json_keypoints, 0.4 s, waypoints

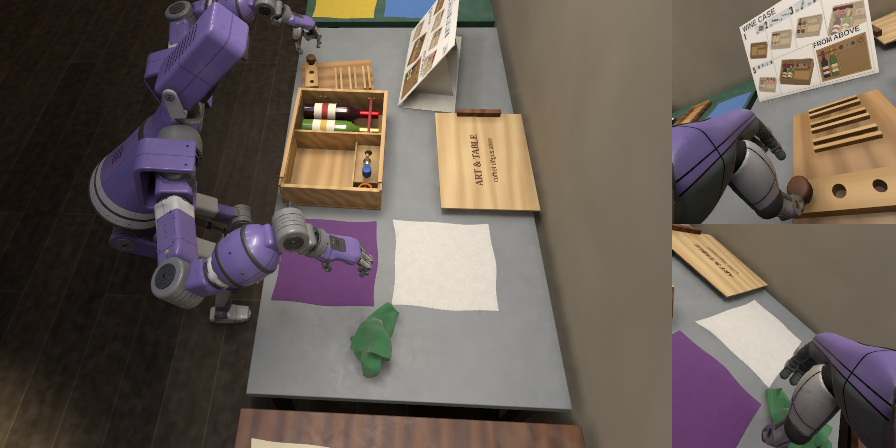R 488 -470 183, 0 0 -100, 100 0 0, 60, tips 15 9 124, 21 84 125, 4 84 125, -12 85 122. L 469 469 100, 11 -10 -99, -96 -26 -8, 31, tips 15 -15 124, 15 -79 125, 6 -43 74, -10 -41 66. Base. Camera 452 -1043 1202, 2 56 -83, 99 -10 -4
{"right": {"points": [487.8, -470.1, 303.5, 448.3, -470.3, 183.4, 527.8, -470.4, 183.6], "thumb": [14.9, 9.4, 124.4], "index": [20.8, 83.9, 125.4], "middle": [3.9, 83.9, 125.2], "ring": [-12.3, 84.8, 121.5]}, "left": {"points": [455.7, 481.3, 218.4, 444.5, 462.7, 97.6, 493.9, 476.2, 101.9], "thumb": [15.0, -14.6, 124.3], "index": [15.2, -78.8, 125.4], "middle": [5.7, -43.3, 74.1], "ring": [-9.9, -40.6, 66.0]}, "base": [0.0, 0.0, 0.000]}

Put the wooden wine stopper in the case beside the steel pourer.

{"right": {"points": [487.6, -469.8, 303.4, 447.9, -470.0, 183.4, 527.9, -470.1, 183.5], "thumb": [15.0, 9.1, 124.4], "index": [20.7, 83.4, 125.4], "middle": [3.9, 83.5, 125.4], "ring": [-12.3, 84.2, 121.5]}, "left": {"points": [453.8, 483.3, 210.0, 442.8, 464.6, 89.2, 492.3, 478.2, 93.5], "thumb": [15.7, -15.1, 124.3], "index": [15.2, -78.0, 125.5], "middle": [5.7, -43.2, 74.1], "ring": [-9.8, -40.6, 66.1]}, "base": [0.0, 0.0, 0.001]}
